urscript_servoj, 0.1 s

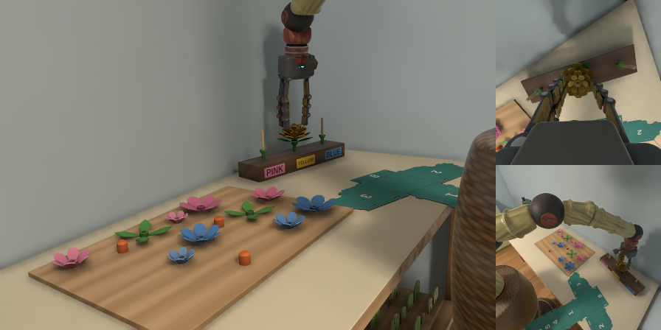R joints 22 51 16 54 0 53 -3, 779 -299 137, 9 -4 -100, -33 -94 0, 54. Torso joints 256. Base. Camera -35 701 350, 69 -68 -26, -71 -70 -5
servoj([0.3819, 0.8909, 0.2849, 0.9340, 0.0016, 0.9283, -0.0471])
rq_move(150)
set_torso([0.256])
set_base([0.000, 0.000, 0.0000])

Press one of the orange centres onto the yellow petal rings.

servoj([0.3817, 0.8885, 0.2831, 0.9340, 0.0016, 0.9325, -0.0468])
set_base([0.000, 0.000, 0.0001])
